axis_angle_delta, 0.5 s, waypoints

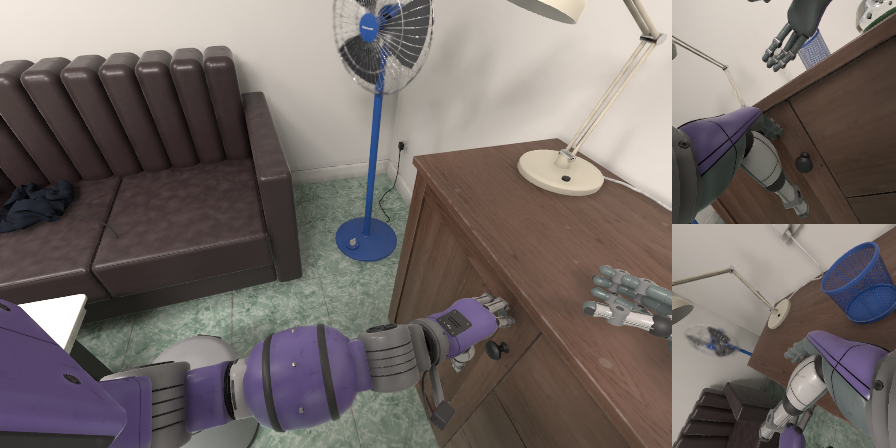R 550 -109 890, 22 96 -16, 91 -26 -31, 96, tips 15 -12 123, 21 106 124, 4 106 125, -13 107 122. L 537 -26 703, 44 -32 -84, -77 36 -54, 96, tips 15 12 123, 21 -105 124, 4 -106 125, -13 -107 122. Camera 185 44 1208, 63 39 -67, 53 -85 0

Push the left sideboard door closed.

right position: 0.0 0.0 0.0
left position: -1.7 1.7 0.3; rotation: 0.17 0.04 -0.98 0.5; thumb: 0.0 0.0 0.0; index: 0.0 0.0 0.0; middle: 0.0 0.0 0.0
